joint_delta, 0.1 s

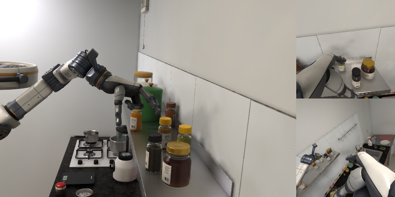R joints 144 29 -51 104 -78 101 -44, 252 23 273, 25 81 -53, 93 -35 -9, 96, tips 15 -12 123, 21 106 124, 4 106 125, -13 107 122, -28 104 102. L joints -30 137 48 78 81 -66 95, 583 330 142, 56 -13 -82, -51 -83 -22, 96, tips 15 11 123, 24 -104 125, 6 -106 125, -10 -40 66, -21 -40 59. Torso joints 945. Camera 1060 -275 348, -58 79 -20, 80 60 5

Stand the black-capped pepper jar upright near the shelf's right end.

R500500500500499500500500 L547499508534518453503500t500501501i500498500m500500500r500500500l500500500
